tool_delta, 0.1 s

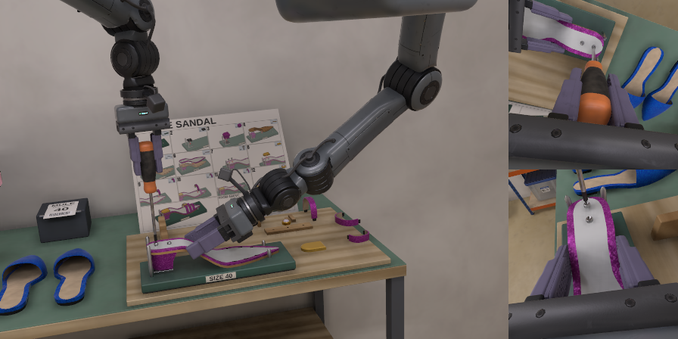R -152 426 1055, -88 45 -15, -17 0 99, 54. L -224 255 1044, 0 100 -1, -94 -1 -33, 30. Base. Camera 504, -2 25 97, 100 7 0

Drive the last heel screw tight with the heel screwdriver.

R500500500500500500495 L500500500500500500492 B500500500
